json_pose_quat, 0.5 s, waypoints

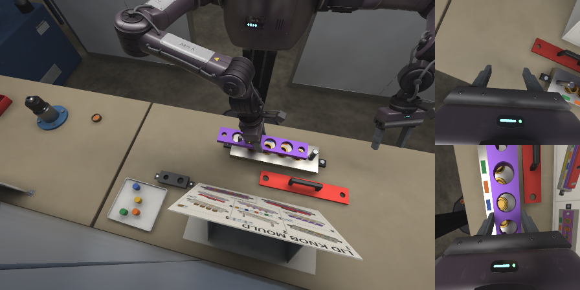R 454 40 117, 3 34 -94, 100 -8 0, 56. L 421 433 142, 49 12 -87, 25 -97 0, 70. Base. Camera 825 -18 767, -45 -12 -88, -17 98 -4
{"right": {"position": [0.454, 0.040, 0.117], "rotation": [0.115, -0.724, -0.668, -0.127], "gripper": 0.056}, "left": {"position": [0.421, 0.433, 0.142], "rotation": [0.031, -0.958, -0.121, -0.258], "gripper": 0.070}, "base": [0.000, 0.000, 0.000]}

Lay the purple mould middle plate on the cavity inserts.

{"right": {"position": [0.438, 0.096, 0.114], "rotation": [0.117, -0.723, -0.669, -0.129], "gripper": 0.047}}
